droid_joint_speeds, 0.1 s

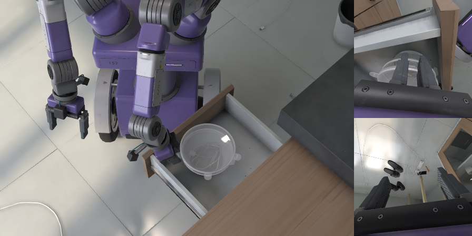R joints -30 24 -35 126 -38 17 47, 445 -212 142, 33 -9 -94, 26 97 0, 94. L joints -36 58 -34 86 -10 55 129, 499 113 91, -6 31 -95, -95 -31 -4, 22. Torso joints 42. Camera 1111 191 1410, -49 -5 -87, -6 100 -3

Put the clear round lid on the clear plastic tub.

[-0.02, -0.01, -0.01, 0.01, -0.01, 0.00, 0.01, 0.00, 0.04, 0.09, 0.02, -0.04, 0.02, -0.06, 0.01, 1.00, 0.000]
